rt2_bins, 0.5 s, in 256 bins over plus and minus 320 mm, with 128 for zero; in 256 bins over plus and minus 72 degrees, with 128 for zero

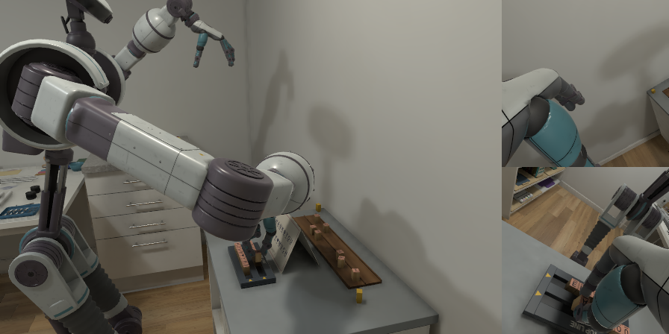R 492 -163 70, -1 1 -100, -100 6 1, 4, tips 22 40 153, 24 73 155, 9 56 78. L 480 462 584, 0 0 -100, -100 0 0, 119, tips 21 14 152, 30 -130 154, 6 -130 154. Base. Camera 278 -1091 619, 20 93 -30, 97 -22 -3

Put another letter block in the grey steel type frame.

0 128 129 118 128 128 128 254 128 125 129 127 132 129 128 128 128 128 128 128 128 128 128 0 128 128 128 128 128 128 128 128 128 128 128 128
